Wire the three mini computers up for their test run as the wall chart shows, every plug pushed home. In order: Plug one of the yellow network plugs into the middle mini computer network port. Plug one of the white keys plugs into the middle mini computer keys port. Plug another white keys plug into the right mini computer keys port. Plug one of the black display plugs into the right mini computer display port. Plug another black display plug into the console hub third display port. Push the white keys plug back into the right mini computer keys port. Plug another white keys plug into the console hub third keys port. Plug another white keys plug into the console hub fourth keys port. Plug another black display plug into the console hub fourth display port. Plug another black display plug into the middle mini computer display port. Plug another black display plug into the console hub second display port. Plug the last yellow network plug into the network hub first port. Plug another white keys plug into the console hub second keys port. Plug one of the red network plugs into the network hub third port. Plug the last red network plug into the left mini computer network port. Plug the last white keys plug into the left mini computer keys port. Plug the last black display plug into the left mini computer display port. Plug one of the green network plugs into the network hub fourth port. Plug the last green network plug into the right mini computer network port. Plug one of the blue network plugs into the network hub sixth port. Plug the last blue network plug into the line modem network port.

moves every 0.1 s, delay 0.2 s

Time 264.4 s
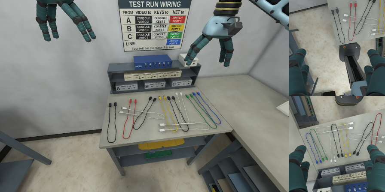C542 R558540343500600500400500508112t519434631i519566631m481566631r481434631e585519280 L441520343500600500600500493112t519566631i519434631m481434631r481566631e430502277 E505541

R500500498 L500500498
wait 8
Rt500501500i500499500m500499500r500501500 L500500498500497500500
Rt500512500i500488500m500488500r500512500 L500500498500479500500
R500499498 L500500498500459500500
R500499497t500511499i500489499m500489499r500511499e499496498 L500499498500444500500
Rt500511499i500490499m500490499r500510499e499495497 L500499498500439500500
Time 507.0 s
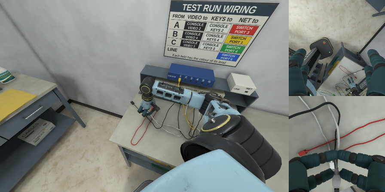C545 R509637347504600495419501441000t519496610i519507610m481512608r481487608e575587319 L378518271501600500477500597112t519566631i519434631m481434631r481566631e415500215 E462545

R543469485501522501500
R538472487501520500500e521378489
R542471489501523500500e507375476
R551469492502527501500
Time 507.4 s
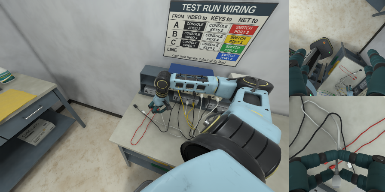C545 R524625342501600497406500466000t519496610i519507610m481512608r481487608e593563316 L378518271500600500477500597112t519566631i519434631m481434631r481566631e415500215 E462545

R560469496503530501500
R564471501503530501500
R564472508502528500500
R561473517502525500500
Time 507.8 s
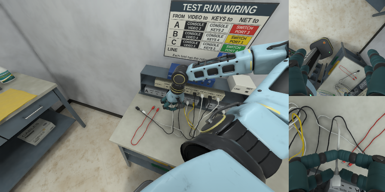C545 R542615340500600500400500495000t519496610i519507610m481512608r481487608e596524304 L378518271501600500477500597112t519566631i519434631m481434631r481566631e416500215 E462545

R551475531502522499500
R540481542502518499500
R526506539501512499500
R516534530
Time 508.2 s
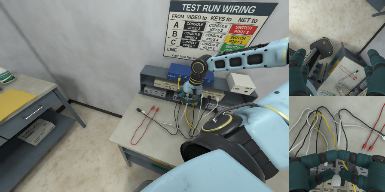C545 R560606348500600503403500524000t519496610i519507610m481512608r481487608e597515290 L378518271501600500477500597112t519566631i519434631m481434631r481566631e415500216 E462545

R510552522e497526535
R509554519
R509545521
R509533523
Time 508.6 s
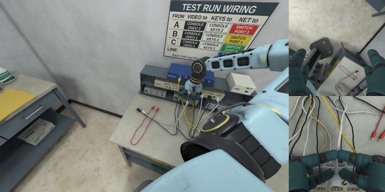C545 R566617358501600502405500531000t519496610i519507610m481512608r481487608e597521298 L378518271500600500477500597112t519566631i519434631m481434631r481566631e415500215 E462545

R508521522
R507513518
R505507511
hold
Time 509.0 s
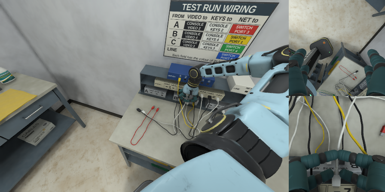C545 R569628366501600502405500531000t519496610i519507610m481512608r481487608e597531306 L378518271500600500477500597112t519566631i519434631m481434631r481566631e415500215 E462545

R501500501
hold
hold
hold
R500498502500499500500
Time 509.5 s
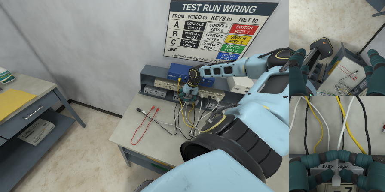C545 R570629369501600503405500531000t519496610i519507610m481512608r481487608e597534308 L378518271500600500477500597112t519566631i519434631m481434631r481566631e415500215 E462545

R500497505500498500500
R501497507
R502498507
R503499506
R503498505
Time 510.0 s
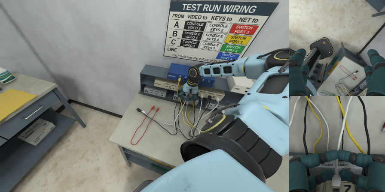C545 R570629371501600503405500530000t519496610i519507610m481512608r481487608e597535308 L378518271500600500477500597112t519566631i519434631m481434631r481566631e415500215 E462545

R502498506
R502498507500500500500
R503499508
R504499510
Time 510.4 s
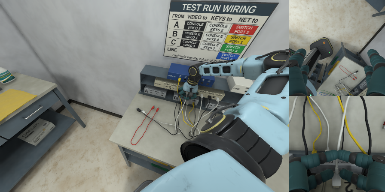C545 R571628373501600503405500530000t519496610i519507610m481512608r481487608e597537309 L378518271500600500477500597112t519566631i519434631m481434631r481566631e415500216 E462545

R504500511
R504500511
R504500508
R503500507
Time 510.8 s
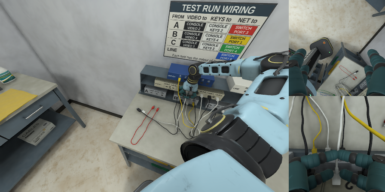C545 R572628375501600503405500530000t519496610i519507610m481512608r481487608e597539311 L378518271501600500477500597112t519566631i519434631m481434631r481566631e415500217 E462545

R502500503
R501501500
R501501499
hold
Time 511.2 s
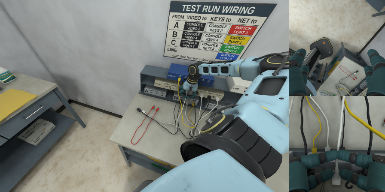C545 R572628376501600503405500530000t519496610i519507610m481512608r481487608e597539312 L378518271501600500477500597112t519566631i519434631m481434631r481566631e415500217 E462545

hold
hold
hold
hold
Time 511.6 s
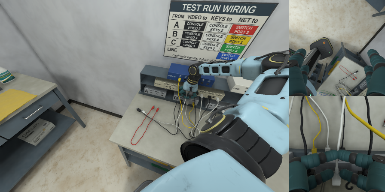C545 R571628374501600503405500530000t519496610i519507610m481512608r481487608e597538310 L378518271500600500477500597112t519566631i519434631m481434631r481566631e415500216 E462545

R501500499
hold
hold
hold
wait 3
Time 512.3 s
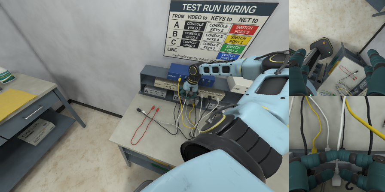C545 R571628374501600503404500530000t519496610i519507610m481512608r481487608e597538310 L378518271500600500477500597112t519566631i519434631m481434631r481566631e415500216 E462545

hold
Rt500513488i500481482m500484487r500516487
Rt500506492i500488488m500489492r500512492
Rt500494497i500501496m500499498r500502498
Rt500490499i500511499m500505501r500496501
R500499499t500488500i500513500m500506501r500495501
Rt500490501i500510501m500505501r500495501
Rt500495500m500504501r500496501
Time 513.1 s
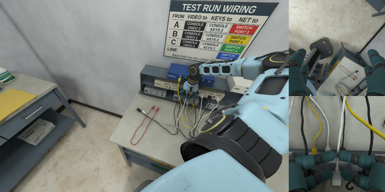C545 R572628374501600503404500530007t519488608i519511608m481515608r481485608e597538310 L378518271500600500477500597112t519566631i519434631m481434631r481566631e415500216 E462545

Rm500503501r500497501
R500498498
R500492498m500502501
R498486495t500498500i500502500m500504501r500497501
R494481485m500501500r500499500
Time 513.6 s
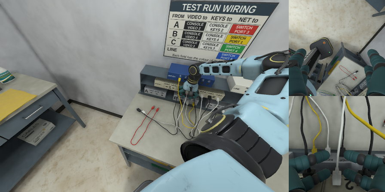C545 R571628374501600503405500530021t519481608i519519609m481519609r481481609e597537309 L378518271500600500477500597112t519566631i519434631m481434631r481566631e415500215 E462545

R491477475t500499501
R490466472m500499500
R490452475
R487439484
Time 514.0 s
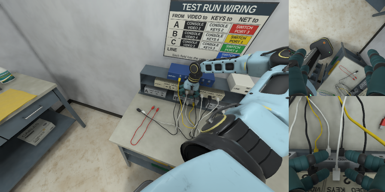C545 R570623370501600503405500530024t519480609i519520609m481521609r481479609e597532306 L378518271500600500477500597112t519566631i519434631m481434631r481566631e415500215 E462545

R480432492
R465435497498502500500e493486498
R451447500498504501500e488493512
R439475501497506501500e484504527
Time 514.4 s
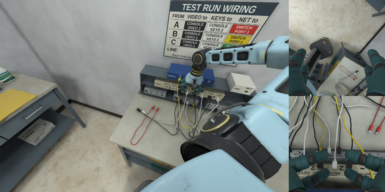C545 R565604365501600504405500530024t519480609i519520609m481520609r481479609e597522299 L378518271500600500477500597112t519566631i519434631m481434631r481566631e415500216 E462545

R436505501497508502500e481514537
R442535501497509502500e480522541
R451555500497509503500e479526540
R459566500498508503500e476526538
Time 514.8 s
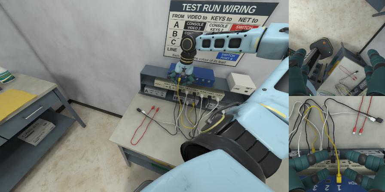C545 R547593365502600501407501536024t519480609i519520609m481520609r481479609e593521306 L378518271500600500477500597112t519566631i519434631m481434631r481566631e415500216 E462545

R465570499498507503500e471522535
R470573499e467520533
R475574499e464520531
R482572499501501502500e465521527
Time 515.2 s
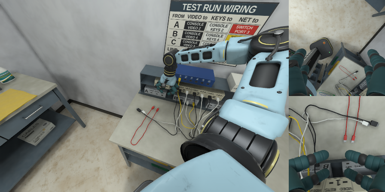C545 R532614365500600497410502544024t519480609i519520609m481520609r481479609e584529318 L378518271500600500477500597112t519566631i519434631m481434631r481566631e415500215 E462545

R488566499
R493557498
R495548498
R496537499
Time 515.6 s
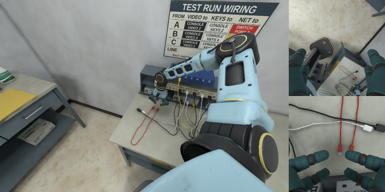C545 R525638365500600496411502546024t519480609i519520609m481520609r481479609e571535328 L378518271500600500477500597112t519566631i519434631m481434631r481566631e415500215 E462545

R497526499
R499515499
hold
hold
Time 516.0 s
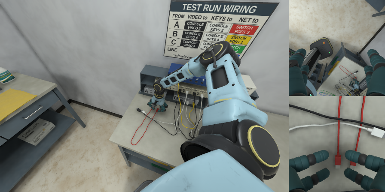C545 R523653365499600496411501546024t519480609i519520609m481520609r481479609e563543332 L378518271500600500477500597112t519566631i519434631m481434631r481566631e415500215 E462545

hold
hold
R500500499t500501500i500499500m500499500r500501500
R499506498500502500500t500502499i500498499m500498499r500502499e483497504
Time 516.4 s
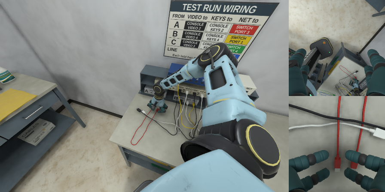C545 R523654365498600497411500546024t519480609i519520609m481520609r481479609e563543333 L378518271500600500477500597112t519566631i519434631m481434631r481566631e415500215 E462545

R497513496499503501500t500503498i500495498m500495497r500505497e463490506
R497515497t500501499i500499500m500498499r500502499e439484506
R499510501501501500500t500500501i500500501m500500501r500500501e443486503
R501503504503501499500t500499501e463490500
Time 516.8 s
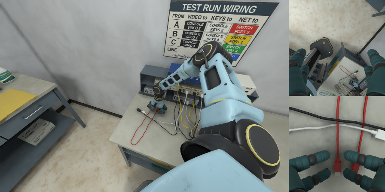C545 R522657364498600495412500548019t519482608i519518608m481518608r481482608e558542334 L378518271500600500477500597112t519566631i519434631m481434631r481566631e415500215 E462545

Rm500501501e484497500
hold
hold
hold
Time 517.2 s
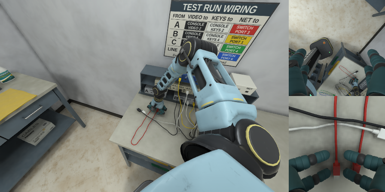C545 R523659365498600497413500549021t519482609i519518609m481518609r481481609e545538334 L378518271500600500477500597112t519566631i519434631m481434631r481566631e416500215 E462545

hold
hold
hold
R500499498
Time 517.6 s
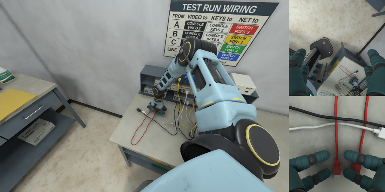C545 R522659365498600497413500549021t519481609i519518609m481518609r481481609e544538334 L378518271500600500477500597112t519566631i519434631m481434631r481566631e415500215 E462545

hold
hold
hold
hold
hold
